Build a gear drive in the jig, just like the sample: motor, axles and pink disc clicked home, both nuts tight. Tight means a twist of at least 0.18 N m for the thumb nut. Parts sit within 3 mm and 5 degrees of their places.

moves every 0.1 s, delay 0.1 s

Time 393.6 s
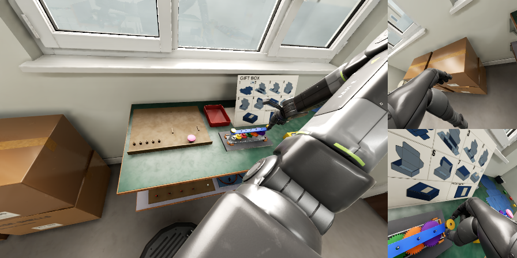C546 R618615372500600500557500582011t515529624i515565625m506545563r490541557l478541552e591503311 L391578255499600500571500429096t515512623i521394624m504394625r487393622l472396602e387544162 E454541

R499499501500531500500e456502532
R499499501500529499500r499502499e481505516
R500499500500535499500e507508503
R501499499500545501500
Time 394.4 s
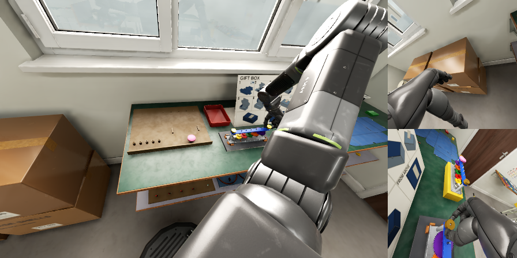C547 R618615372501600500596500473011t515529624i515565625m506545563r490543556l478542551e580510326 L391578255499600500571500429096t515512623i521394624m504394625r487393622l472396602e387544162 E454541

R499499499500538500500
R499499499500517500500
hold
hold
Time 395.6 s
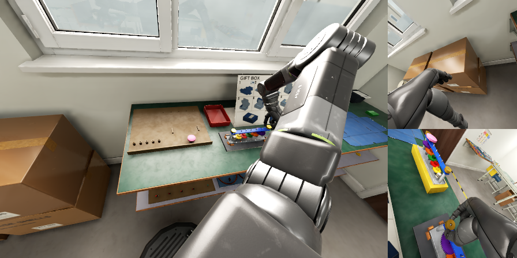C547 R618615372500600500582500442013t515528624i515567626m506545563r490543556l478542551e581516329 L391578255499600500571500429096t515512623i521394624m504394625r487393622l472396602e387544161 E454541

R499494498500444500500e490470483
R500496499500449500500m500499503r500498502l500499502
R500498500500455500500t500499500i500501500m500499507r500499504l500499503
R499499499500459500500t500499500m500498507r500498507l501498506e509490485
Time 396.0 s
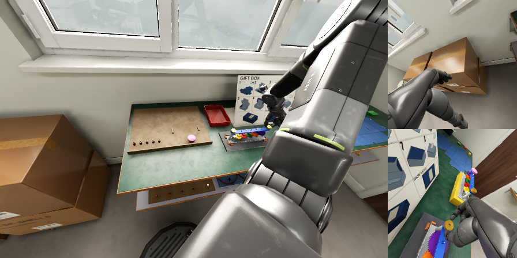C546 R618613372500600500598500518016t515526624i515569626m506545564r490543556l478542551e578503322 L391578255500600500571500429096t515512623i521394624m504394625r487393622l472396602e387544162 E454541

R499499499500461500500m500500505l500499504e529495474
R499499499501462500500t500499500m500500505r500500504l500500502
R500499499501457500500m500500502r500500502l500500502
R500499500500450500500m500500502r500500502
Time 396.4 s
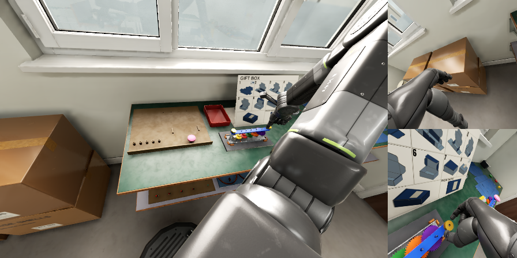C547 R618613372500600500572500569016t515525624i515570626m507543571r490541563l478540556e588501312 L391578255500600500571500429096t515512623i521394624m504394625r487393622l472396602e387544162 E454541

R500499500500444500500m500501502
R499499500500443500500r500500502l501500502
R499499500501443500500r500499501
R500499500501442500500r500499501
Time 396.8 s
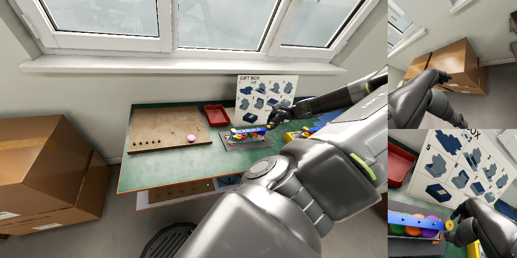C546 R618613372500600499504501600017t515525624i515570626m507544574r490541565l478540558e605508297 L391578255500600500571500429096t515512623i521394624m504394625r487393622l472396602e387544162 E454541

R500499500500443500500l500499501
R499498500500442500500
R498499500500443500500
R498501500500443500500
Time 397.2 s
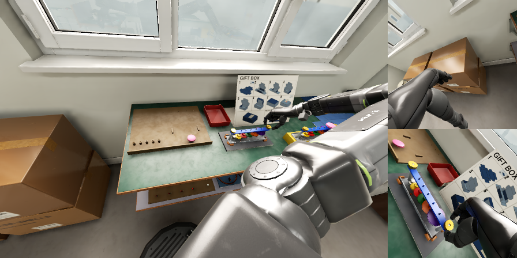C546 R618614372501600500435500576017t515525624i515570626m507544574r490540566l478539560e612523299 L391578255500600500571500429096t515512623i521394624m504394625r487393622l472396602e387544162 E454541

R499503500499443500500
R499503500499442500500
R498502500499456501500
R498501500499478501500
